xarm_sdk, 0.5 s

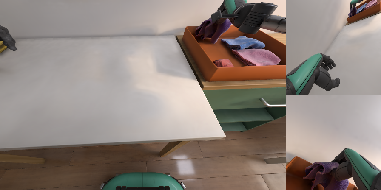R 816 -346 913, 70 -9 -71, 70 -9 71, 4, tips 13 34 125, 21 53 126, 1 52 128, -13 48 122, -28 49 110. L 516 403 927, 12 -9 -99, -84 52 -15, 40, tips 15 -20 124, 21 -74 125, 4 -74 125, -13 -75 122, -28 -77 109. Base. Head 0 32. Camera 246 0 1086, 59 0 -81, 0 -100 0
right.set_servo_cartesian([816.4, -346.3, 913.3, 134.9, 0.1, 82.7])
right.set_gripper_position(31)
right.move_thumb(12.7, 33.9, 124.6)
right.move_index(21.1, 52.6, 126.3)
right.move_middle(0.8, 52.2, 127.5)
right.move_ring(-12.8, 47.9, 121.8)
right.move_little(-27.7, 48.8, 109.6)
left.set_servo_cartesian([515.8, 403.3, 927.4, -171.6, -0.5, -122.1])
left.set_gripper_position(353)
left.move_thumb(14.8, -19.5, 124.2)
left.move_index(21.1, -74.5, 125.3)
left.move_middle(4.0, -74.3, 125.2)
left.move_ring(-12.8, -75.3, 121.7)
left.move_little(-27.9, -76.9, 109.2)
base.move(0.0, 0.0, 0.0)
head.move(-0.1, 32.0)

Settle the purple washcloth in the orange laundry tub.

right.set_servo_cartesian([791.4, -347.1, 889.8, 135.4, 0.1, 83.2])
right.set_gripper_position(0)
right.move_thumb(19.8, 72.7, 106.0)
right.move_index(18.7, 28.3, 115.2)
right.move_middle(5.2, 37.7, 119.4)
right.move_ring(-12.4, 47.5, 122.0)
right.move_little(-27.7, 49.2, 109.6)
left.set_servo_cartesian([515.5, 403.1, 927.2, -171.5, -0.5, -122.1])
left.set_gripper_position(355)
left.move_thumb(14.8, -18.8, 124.2)
left.move_index(21.2, -74.7, 125.3)
left.move_middle(4.5, -74.0, 125.2)
left.move_ring(-12.8, -75.6, 121.7)
